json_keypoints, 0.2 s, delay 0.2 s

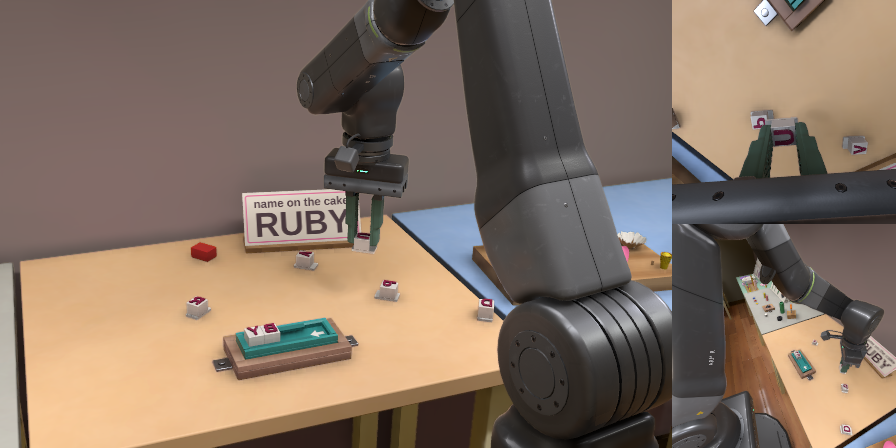R 559 30 108, 0 0 -100, 54 84 0, 22. Base. Camera -435 397 587, 87 -28 -40, -30 -95 3
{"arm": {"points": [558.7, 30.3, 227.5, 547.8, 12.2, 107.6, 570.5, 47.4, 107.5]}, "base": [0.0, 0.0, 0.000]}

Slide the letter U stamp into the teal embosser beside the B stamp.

{"arm": {"points": [489.5, 90.5, 226.3, 487.5, 80.7, 106.3, 492.5, 100.1, 106.3]}, "base": [-0.1, 0.0, 0.000]}
